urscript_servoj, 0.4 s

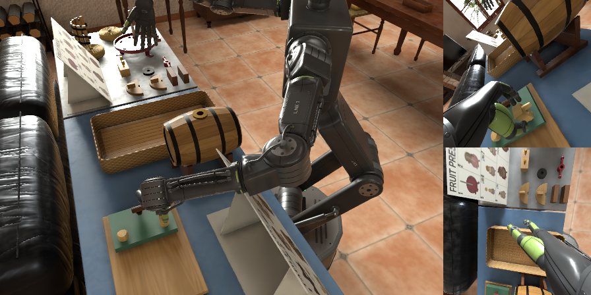R joints 85 13 -49 55 -107 97 -53, 639 -33 1111, 13 85 -51, 14 -52 -84, 49, tips 69 88 87, 35 146 93, 6 157 97, -23 148 93, -50 124 82. L joints 24 81 -39 76 124 -63 -81, 401 499 850, 0 -1 -100, -54 84 -1, 42, tips 15 -19 124, 24 -75 125, 6 -75 125, -10 -40 66, -21 -39 60. Torso joints 420. Base. Camera 119 1062 1628, 14 -73 -67, -99 -17 -2
servoj([1.4903, 0.2233, -0.8605, 0.9589, -1.8686, 1.6901, -0.9314]) # right
rq_move(125) # right
set_thumb([0.069, 0.088, 0.087]) # right
set_index([0.035, 0.146, 0.093]) # right
set_middle([0.006, 0.157, 0.097]) # right
set_ring([-0.023, 0.148, 0.093]) # right
set_little([-0.050, 0.124, 0.082]) # right
servoj([0.4211, 1.4145, -0.6758, 1.3181, 2.1654, -1.1023, -1.4130]) # left
rq_move(145) # left
set_thumb([0.015, -0.019, 0.124]) # left
set_index([0.024, -0.075, 0.125]) # left
set_middle([0.006, -0.075, 0.125]) # left
set_ring([-0.010, -0.040, 0.066]) # left
set_little([-0.021, -0.039, 0.060]) # left
set_torso([0.420])
set_base([0.000, 0.000, 0.0000])

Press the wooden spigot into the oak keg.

servoj([1.4915, 0.2233, -0.8602, 0.9589, -1.8683, 1.6911, -0.9311]) # right
set_thumb([0.068, 0.087, 0.087]) # right
set_middle([0.006, 0.158, 0.097]) # right
set_little([-0.050, 0.123, 0.083]) # right
servoj([0.4593, 1.4097, -0.7446, 1.3068, 2.1835, -1.0782, -1.4363]) # left
rq_move(142) # left
set_thumb([0.015, -0.018, 0.124]) # left
set_ring([-0.010, -0.040, 0.067]) # left
set_base([0.000, 0.000, -0.0001])
